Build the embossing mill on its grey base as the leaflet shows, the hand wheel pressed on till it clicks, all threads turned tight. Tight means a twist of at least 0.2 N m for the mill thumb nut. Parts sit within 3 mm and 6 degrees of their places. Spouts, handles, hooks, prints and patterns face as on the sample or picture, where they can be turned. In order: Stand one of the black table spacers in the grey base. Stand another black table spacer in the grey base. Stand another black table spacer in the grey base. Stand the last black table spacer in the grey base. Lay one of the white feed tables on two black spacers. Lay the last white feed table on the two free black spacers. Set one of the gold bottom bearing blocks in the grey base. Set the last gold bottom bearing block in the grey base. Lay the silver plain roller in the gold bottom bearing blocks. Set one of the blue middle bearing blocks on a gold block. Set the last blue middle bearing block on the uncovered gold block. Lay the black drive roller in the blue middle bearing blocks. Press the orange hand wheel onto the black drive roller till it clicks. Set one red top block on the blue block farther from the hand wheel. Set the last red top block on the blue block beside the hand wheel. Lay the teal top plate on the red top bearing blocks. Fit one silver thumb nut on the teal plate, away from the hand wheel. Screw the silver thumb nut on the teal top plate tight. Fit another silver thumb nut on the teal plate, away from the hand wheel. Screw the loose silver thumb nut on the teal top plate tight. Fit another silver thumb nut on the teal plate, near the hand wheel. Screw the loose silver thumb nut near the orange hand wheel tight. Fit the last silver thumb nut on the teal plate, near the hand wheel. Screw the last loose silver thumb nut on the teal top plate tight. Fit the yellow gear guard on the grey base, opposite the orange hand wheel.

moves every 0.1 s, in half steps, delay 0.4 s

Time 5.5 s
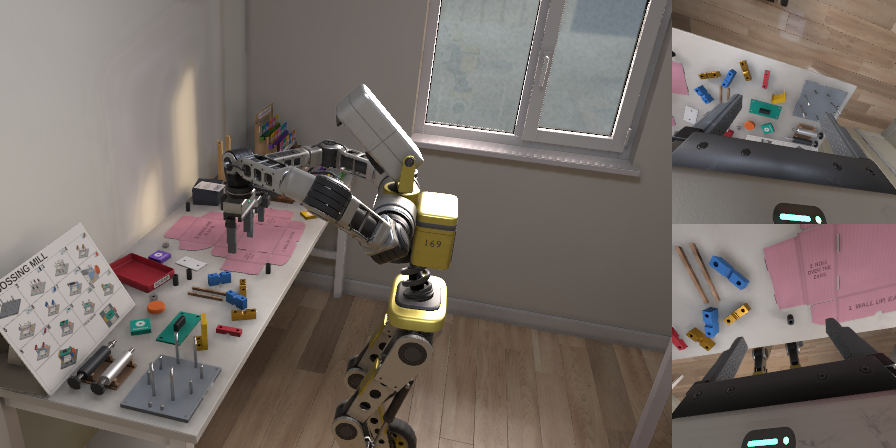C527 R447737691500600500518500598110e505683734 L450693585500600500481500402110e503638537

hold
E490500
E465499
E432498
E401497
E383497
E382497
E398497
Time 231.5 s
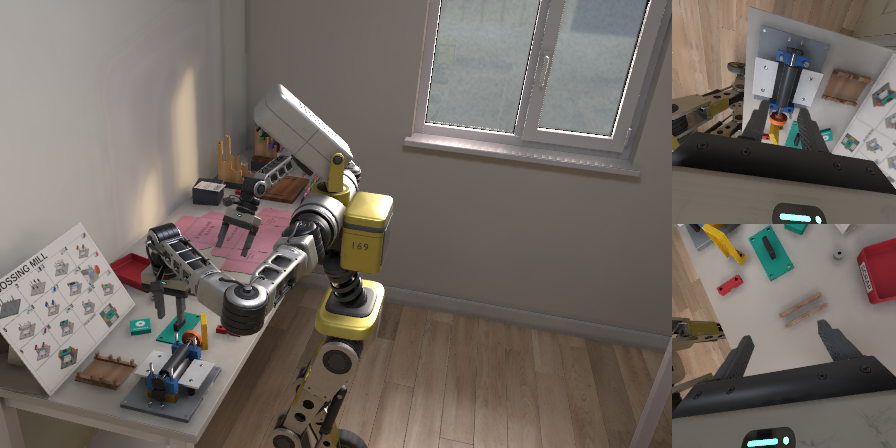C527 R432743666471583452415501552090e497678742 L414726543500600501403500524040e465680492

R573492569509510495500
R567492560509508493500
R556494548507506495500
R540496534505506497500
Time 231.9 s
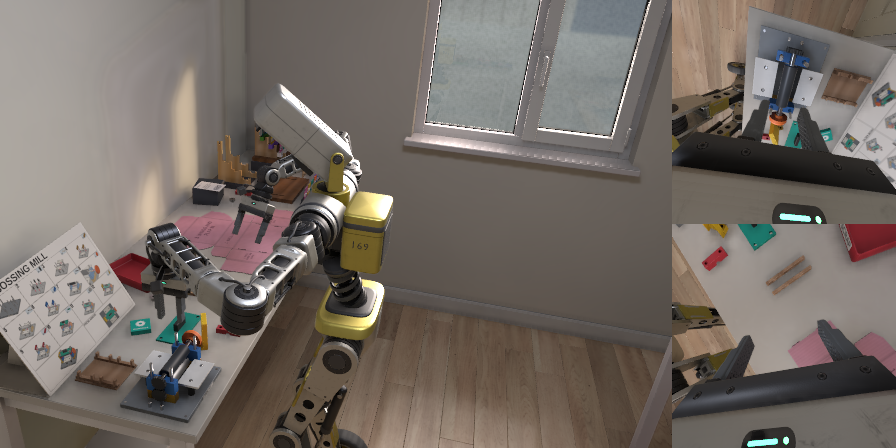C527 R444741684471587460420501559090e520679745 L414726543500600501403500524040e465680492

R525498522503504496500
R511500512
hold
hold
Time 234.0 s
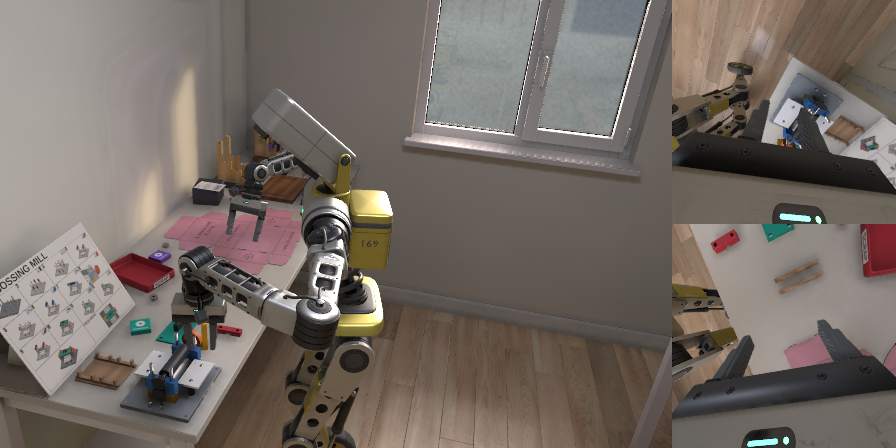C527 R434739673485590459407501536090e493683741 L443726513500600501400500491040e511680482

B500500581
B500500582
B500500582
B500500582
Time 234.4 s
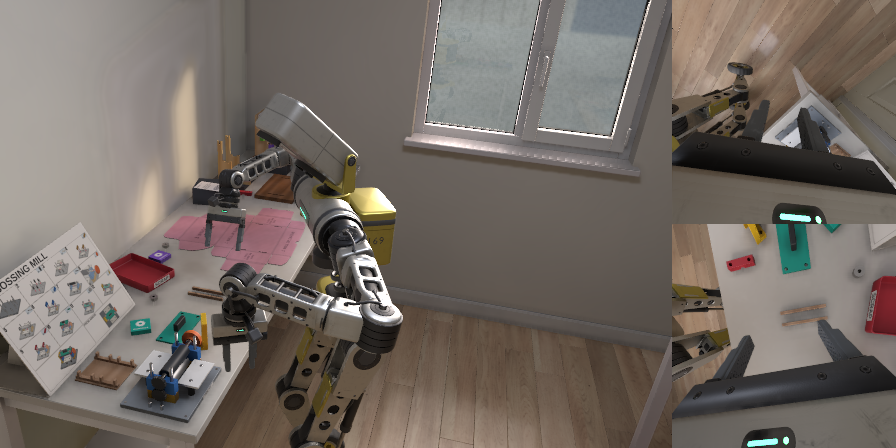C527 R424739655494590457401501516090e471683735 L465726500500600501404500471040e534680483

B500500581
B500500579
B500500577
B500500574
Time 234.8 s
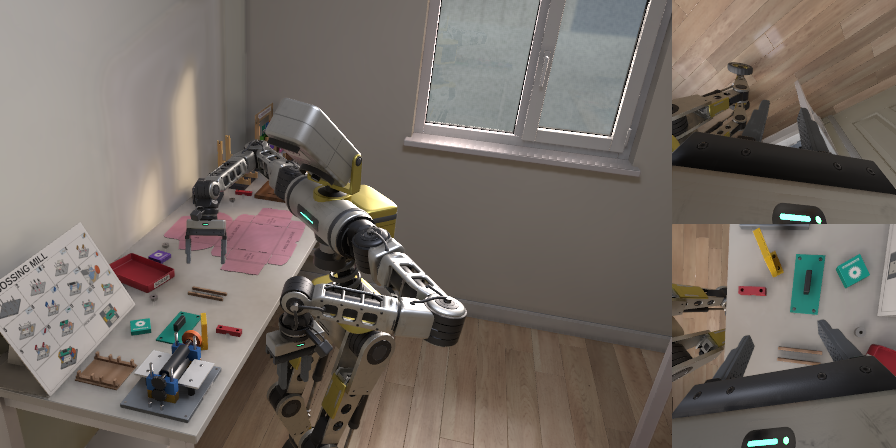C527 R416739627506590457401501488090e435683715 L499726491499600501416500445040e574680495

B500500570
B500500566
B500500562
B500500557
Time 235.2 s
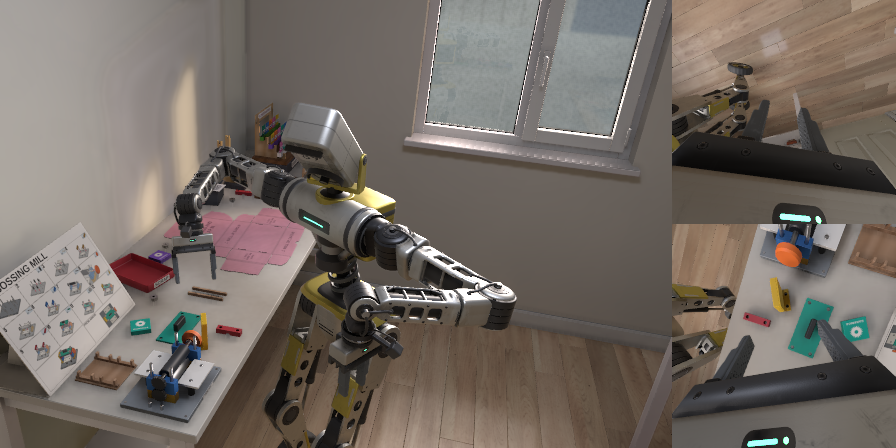C527 R415739602516590460407501464090e413683692 L529726490499600501432500427040e601680512

B500500551
B500500546
L498500498 B500500540
B500500533
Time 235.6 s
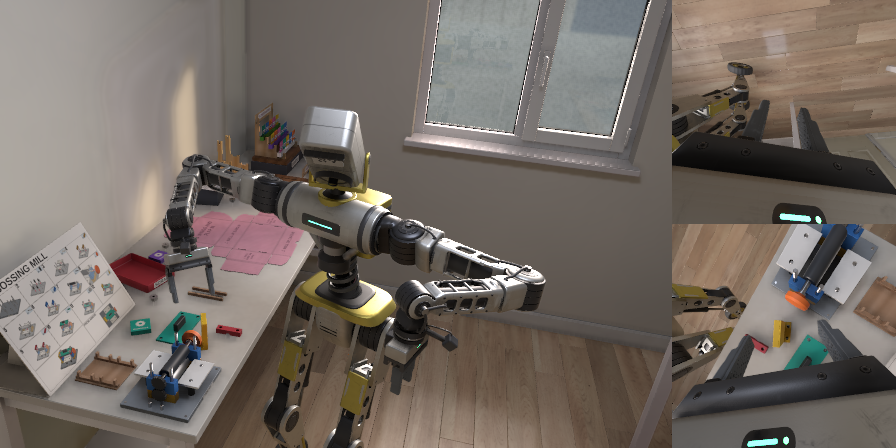C527 R420739582524590464416501446090e400683671 L553726495499600501448500415040e619680531

B500500526
R498500502 B500500519
B500500512
L498500500
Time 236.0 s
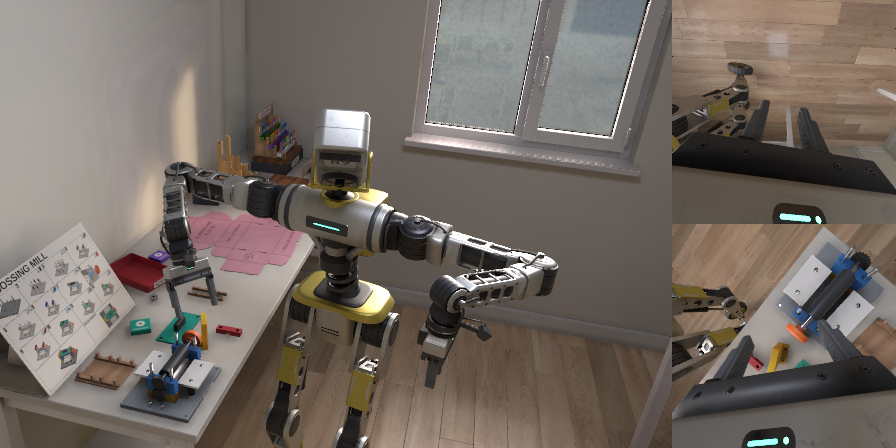C527 R425739569529590468424501435090e393683656 L569726501499600501460500408040e628680544

B496500501
B490500500
B481500500
B473500500
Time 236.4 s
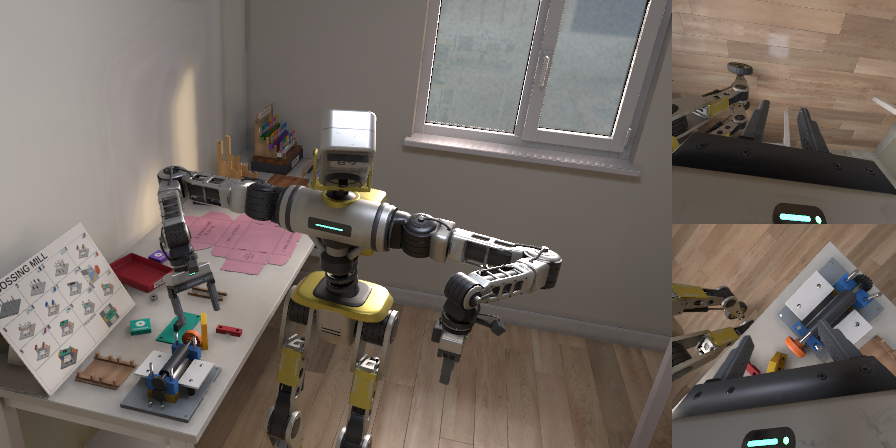C527 R427739565530590469427501431090e392683651 L575726504499600500465500406040e631680548

B465500500
R500498502 B459500500
B453500500
B447500500
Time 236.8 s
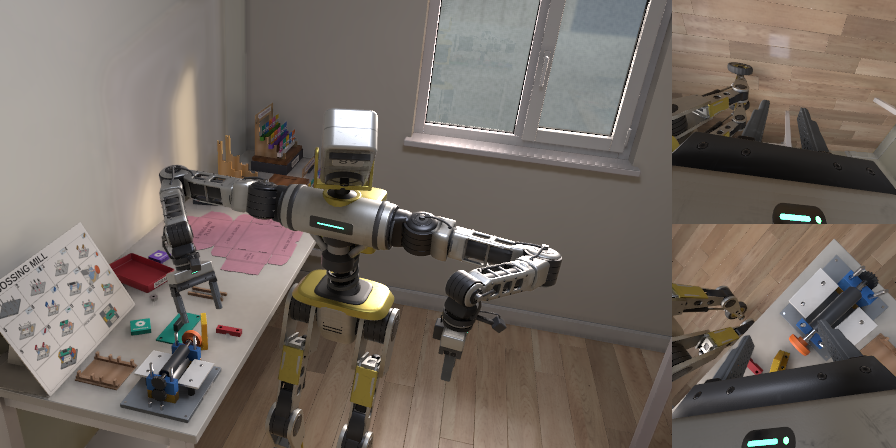C527 R429740570530590469427501431090e395683658 L576726509499600501465500406040e633680555

B442500500
B438500500
B435500500
B433500500
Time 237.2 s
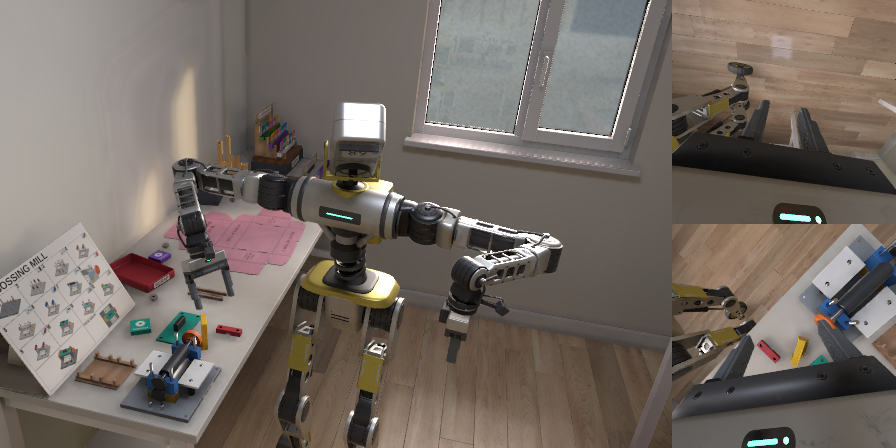C527 R435739588530590469427501431090e402683678 L583726527499600501465500406040e640680575

B431500500
B430500500
B431500500
B433500500
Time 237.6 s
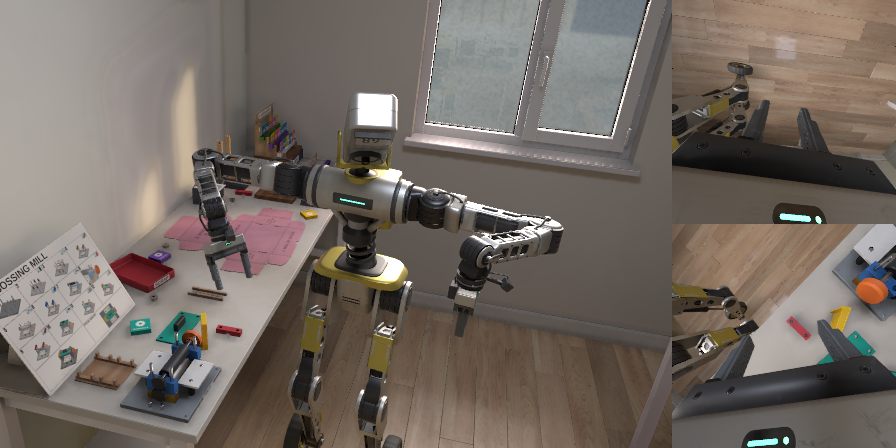C527 R444739611530590469427501431090e409683698 L591726550499600501465500406040e648680594

B436500500
B439500500
B442500500
B447500500
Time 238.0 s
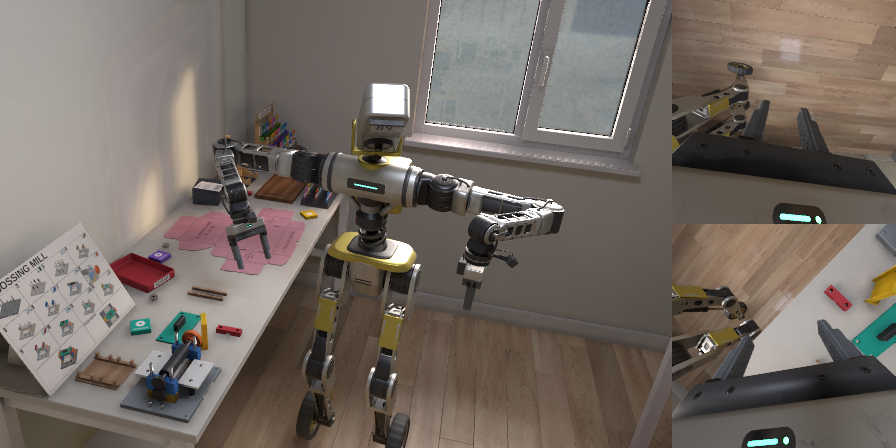C527 R456739644530590469427501431090e423683734 L604726582499600500465500406040e661680630

B453500501
B460500501
B467500500
B474500499
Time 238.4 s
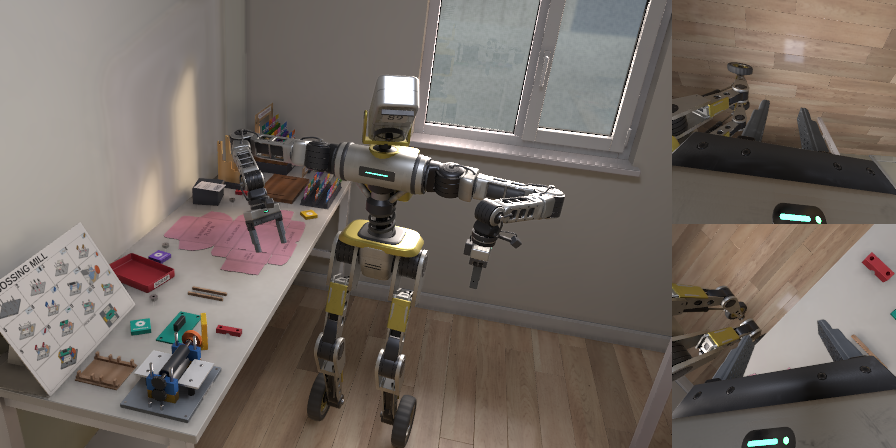C527 R465739669530590469427501431090e432683758 L613726608499600500465500406040e670680655

B482500500
B490500500
B497500498
B500500488
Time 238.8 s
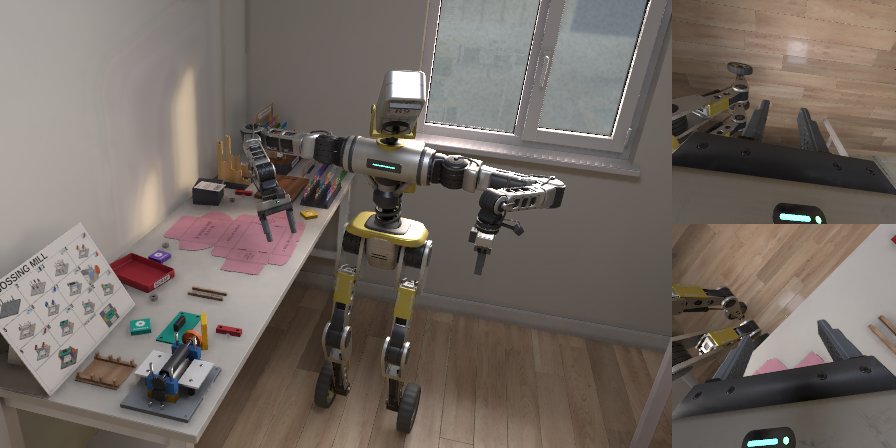C527 R471739685530590469427501431090e437683772 L619726624499600500465500406040e676680669

B501500472
L498500500 B500500456
R498500502 B499500444
B499500436
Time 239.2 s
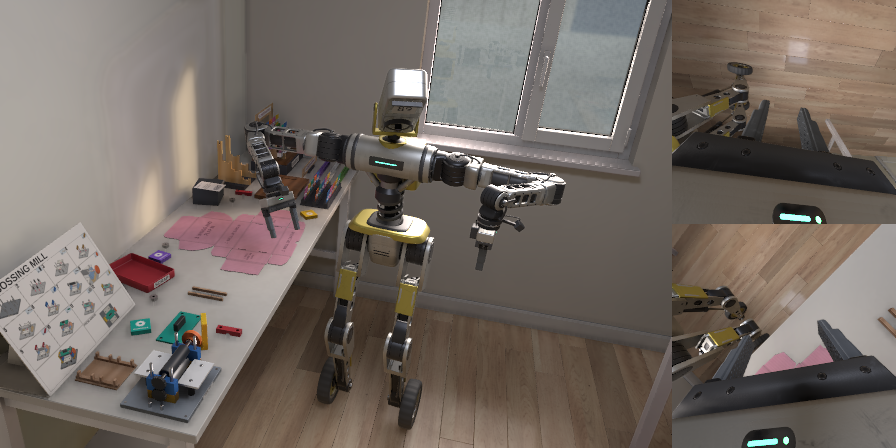C527 R472739689530590469427501432090e438683776 L620726627499600500465500407040e676680670

R500500502 B500500433
L498500498 B500500434
B500500438
B500500447
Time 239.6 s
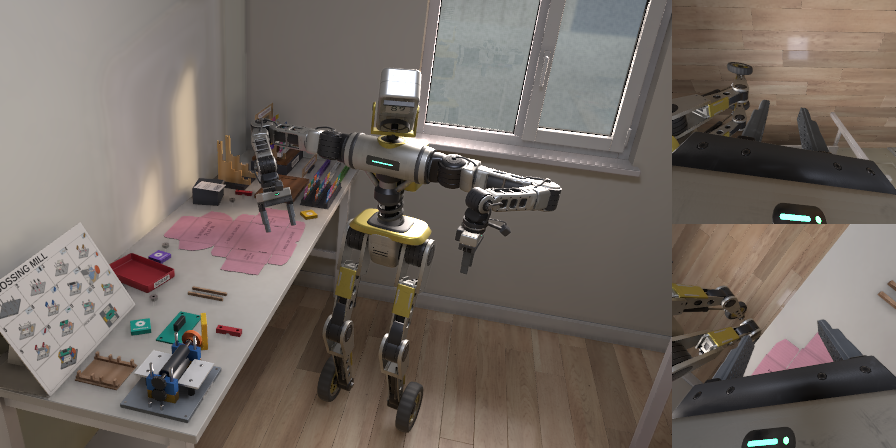C527 R466739702525590465418501443090e447683796 L603726619499600501451500413040e663680652

L503500501 B500500460
B500500475
R501500497
L502500499
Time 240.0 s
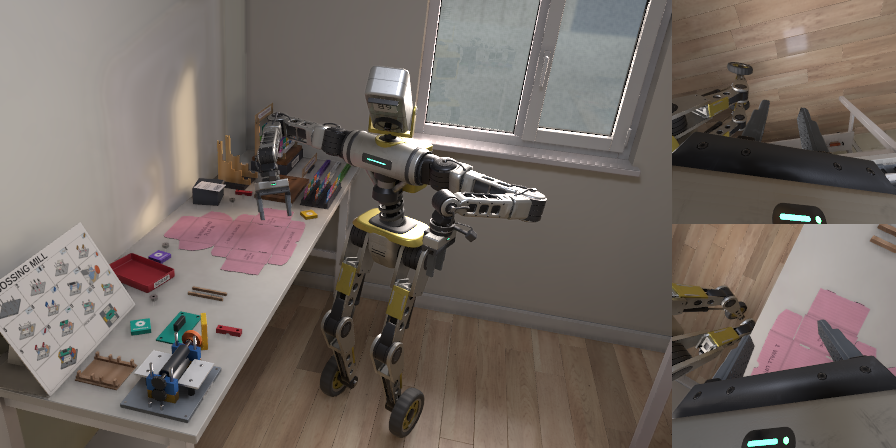C527 R462739720519590461409501458090e457683813 L581726614499600501437500423040e649681638

hold
hold
hold
E497500
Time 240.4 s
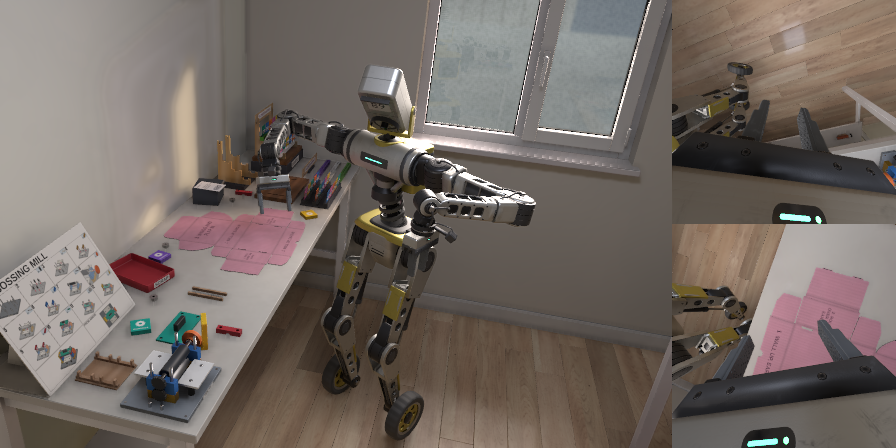C527 R461739728515590459406501466090e464683821 L571726613499600501430500428040e641680631

E481500
E454500
E420500
E390500
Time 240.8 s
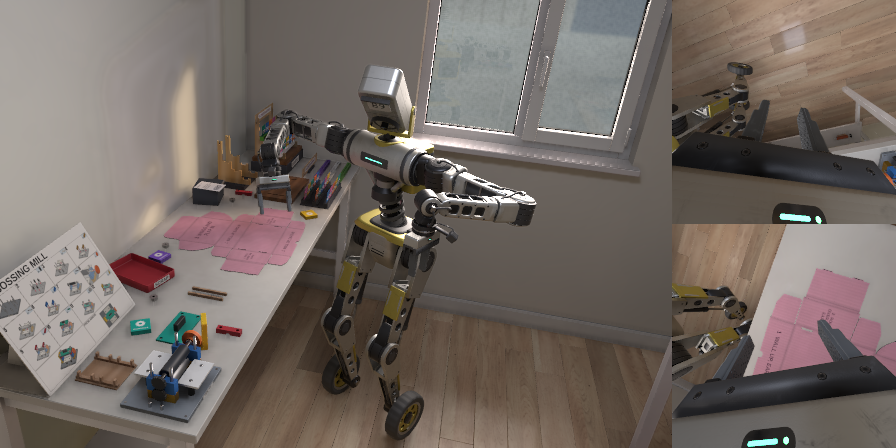C527 R461739728515590460406501466090e464683821 L572726613499600501431500428040e641680631

E369500
E361500
E365500
E381500
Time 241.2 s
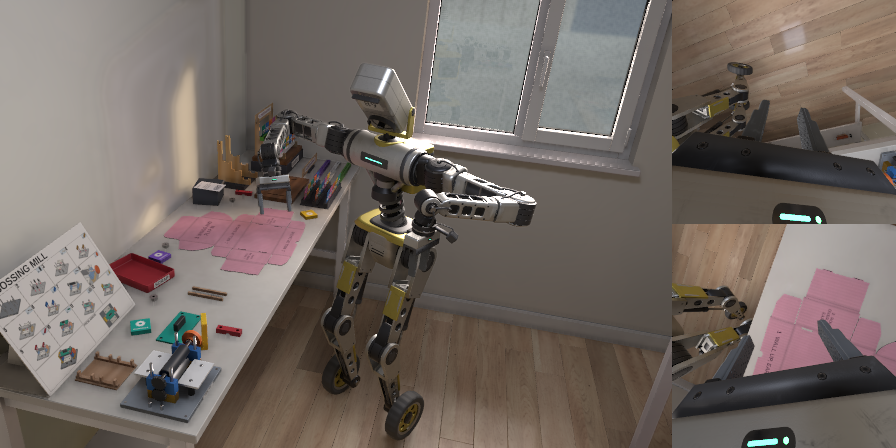C527 R461739728515590460406501466090e464683821 L572726613499600501431500428040e641680631

E409500
E444500
hold
hold
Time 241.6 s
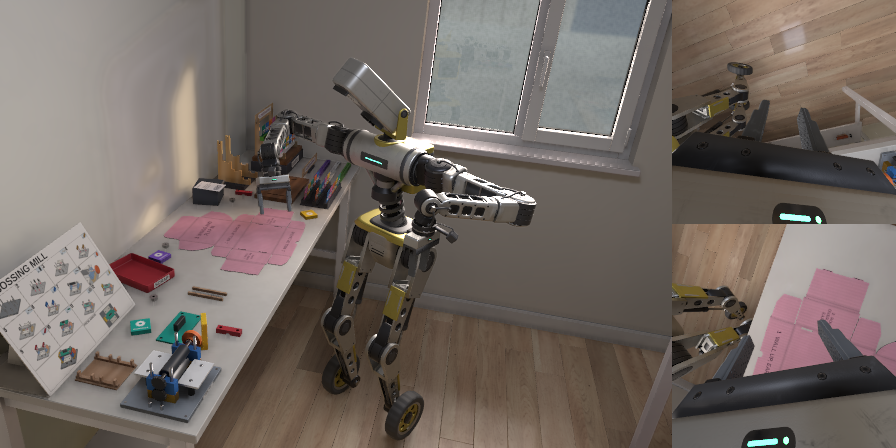C527 R461739728515590460406501466090e464683821 L571726613499600501431500428040e641680631

hold
hold
hold
hold
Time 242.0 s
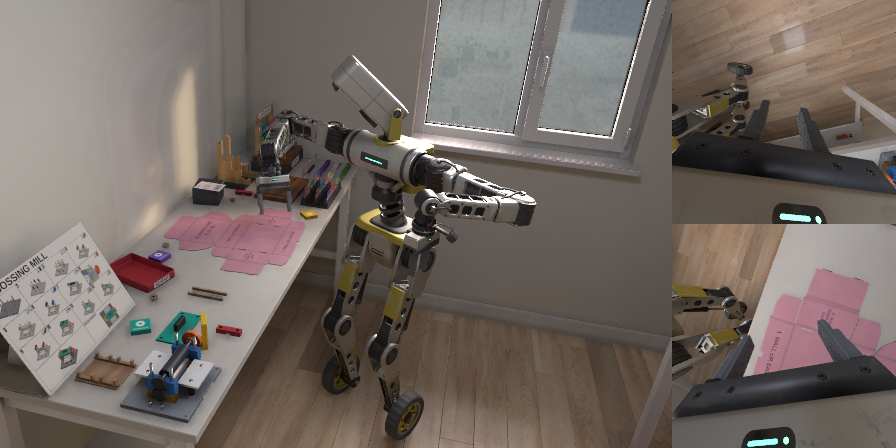C527 R461739728515590460406501466090e464683821 L572726613499600501431500428040e641680631

R495502510
R490502523502502500500
R480504542504506502500
R470508557506508503495
R460510574508508503500
R455512588510508503500e559512536
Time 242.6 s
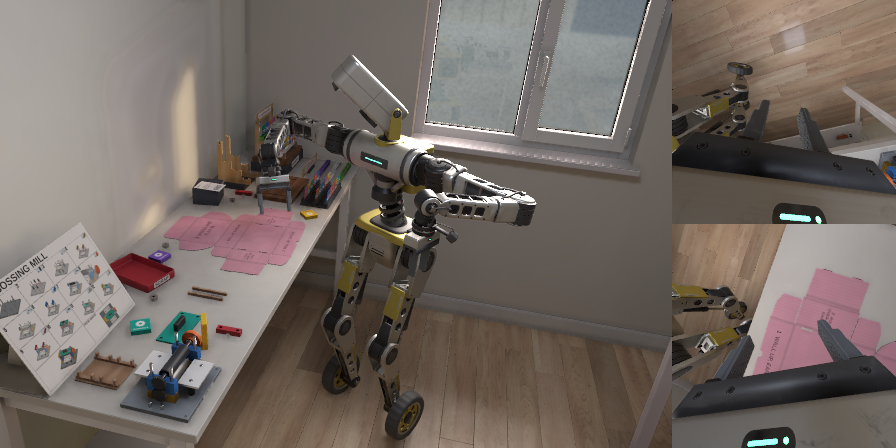C527 R460740730515590460406501466090e466684823 L571726613499600501431500428040e641680631

R454512594510510501500e559514532
R456512594510512503500e554512524
R462512595510510503500e554504524
R468514597512510503500e552502521
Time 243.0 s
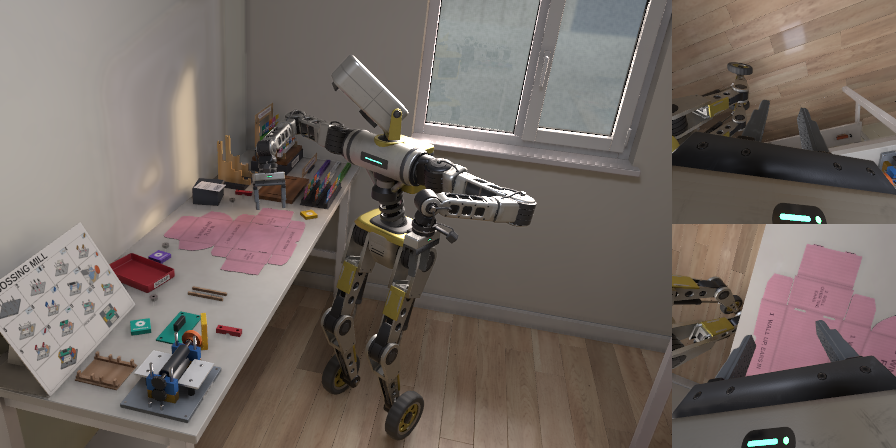C527 R454741741512592463404500471085e474685829 L571726613499600501431500428040e641680631

R474514600512510501500e548504517
R476512600510510501500
R476512600510510503500
R476514600510512501500
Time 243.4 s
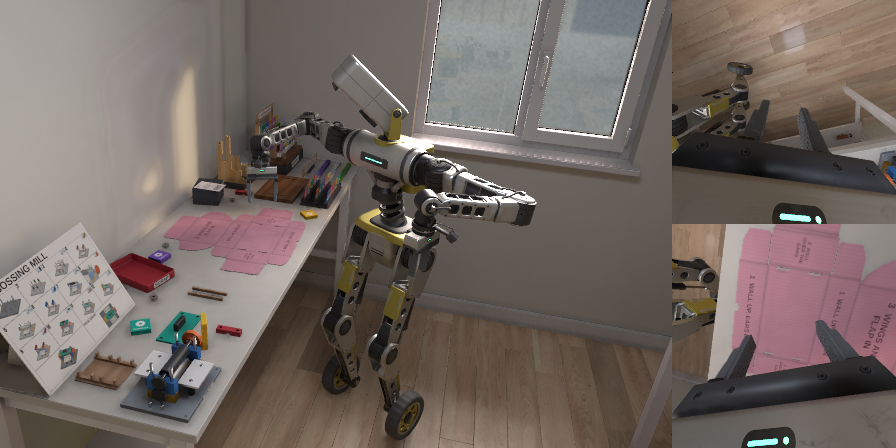C527 R444744765507595469402500479085e489687836 L571726613499600501431500428040e641680631

R474512600510512501500e520496504
R470512597512510501500e514498503
R468512597512510501500e502500500
R466512597510510501500e498498500
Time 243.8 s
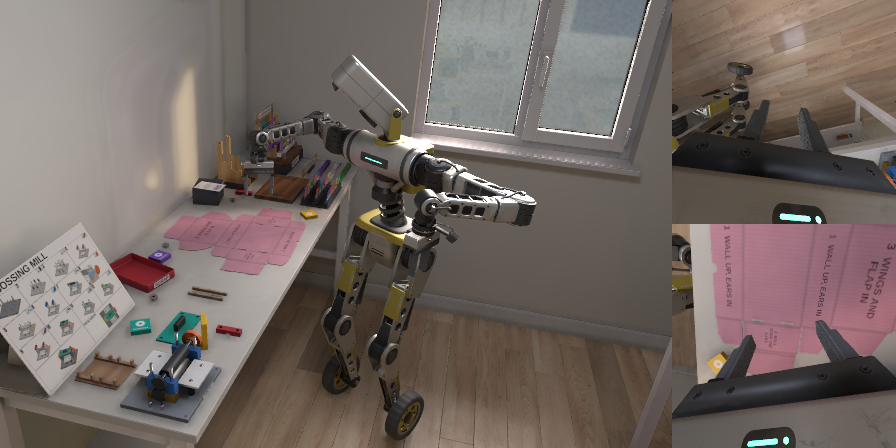C527 R438747787503597476401500487085e498687839 L572726613499600501431500428040e641680631

R464514597510510501500e492496499
R464514597510510501500e482500496
R464512597510510501500
R466512597512510501500
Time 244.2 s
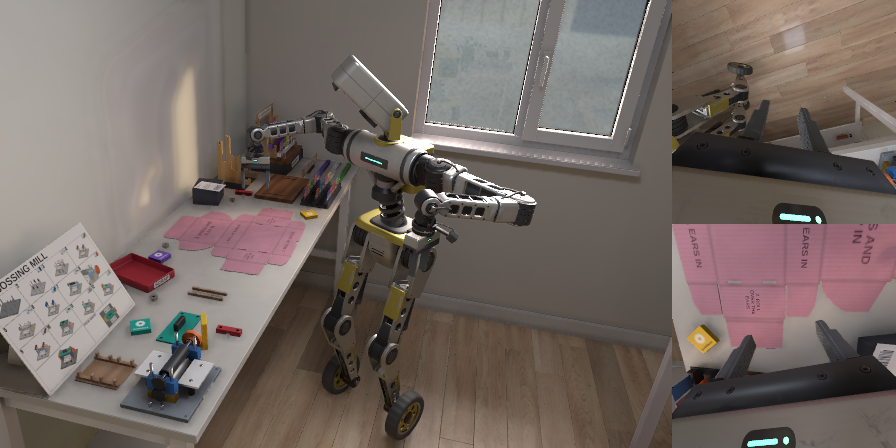C527 R432749807502598483400501495085e499687839 L572726613499600501431500428040e641680631

R466512599512512499500
R466512595510510499500
R469520583510508501500
R472528572508508501500
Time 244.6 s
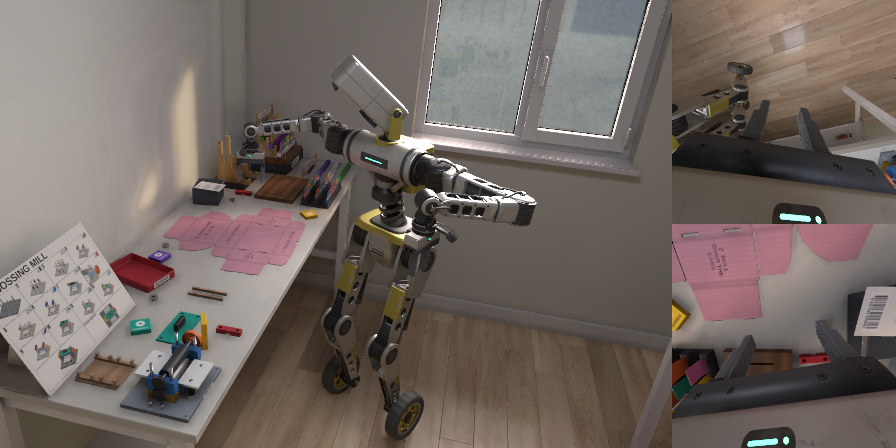C527 R424752831500600490400500503085e494686838 L571726613499600501431500428040e641680631

R479538550506506501500
R487548531506504501500
R495550514
R498546504
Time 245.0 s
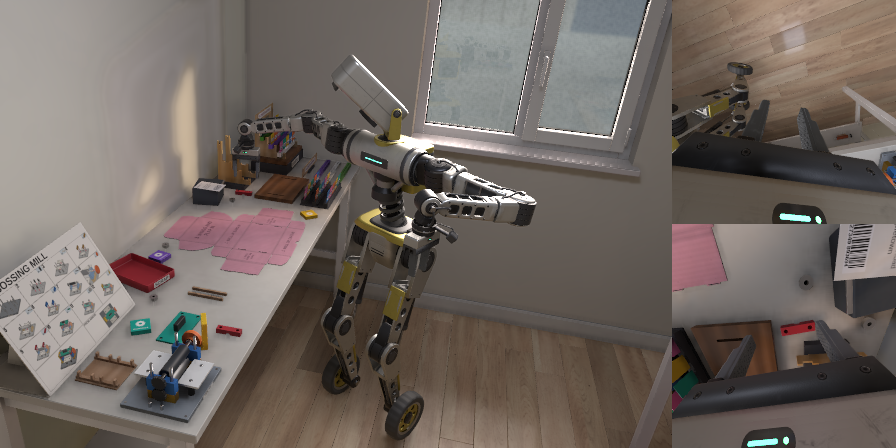C527 R417756851500600497401501511085e484687834 L572726613499600501431500428040e641680631

R498534500
R500520500
R500510500
hold
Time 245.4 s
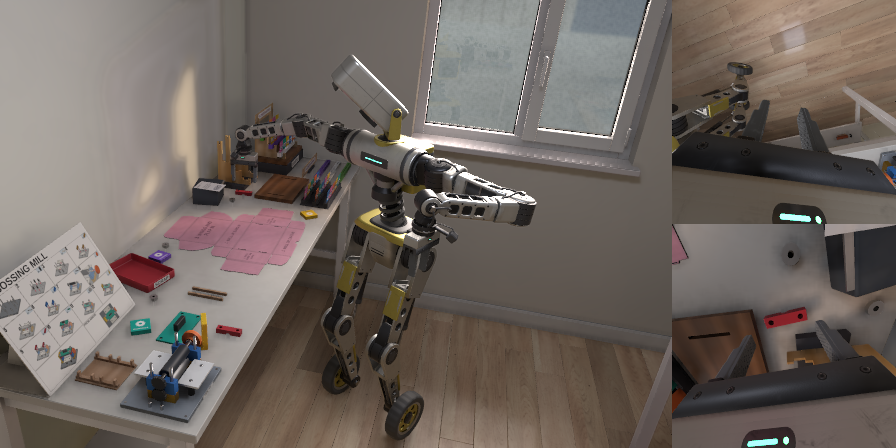C527 R415765857500600500401500513085e479689831 L571726613499600501431500428040e641680631

hold
hold
hold
hold
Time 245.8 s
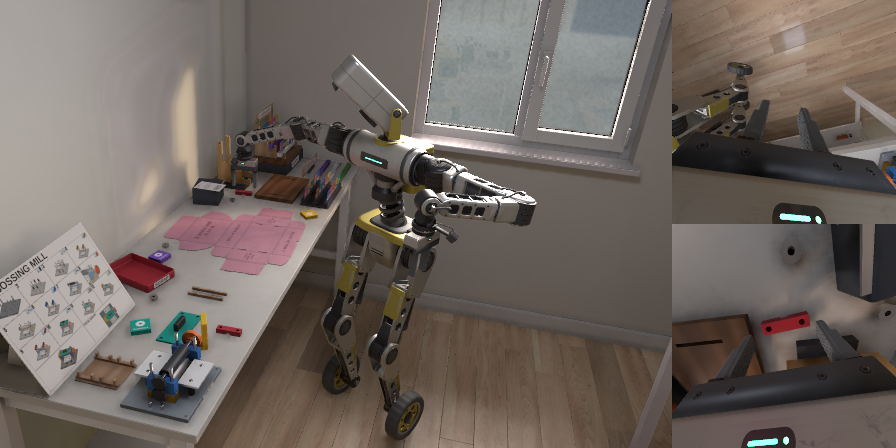C527 R415770857500600500401500513085e477692830 L572726613499600501431500428040e641680631

hold
R500504498500500500497
R498508498
R496516496
R496522496
R498526500500498500500
R500526500e495526491
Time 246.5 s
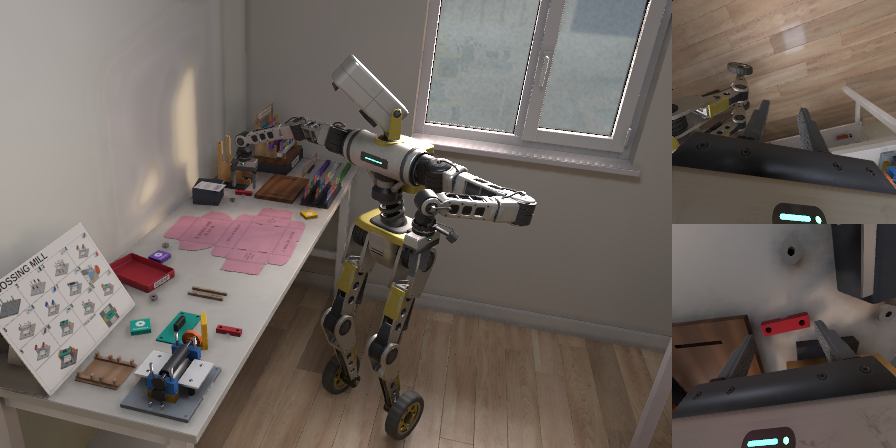C527 R415771857500600500401500513082e477692830 L572726613499600501431500428040e641680631

R500520500e499526494
R500514500e498518496
R500506500
hold
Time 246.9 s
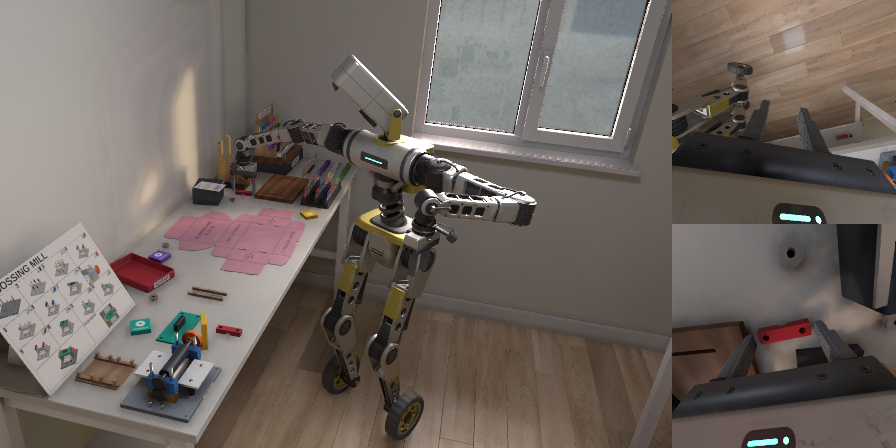C527 R414777856500600500401500512082e475696828 L571726613499600501431500428040e641680631

hold
R500500500500500500480
hold
hold
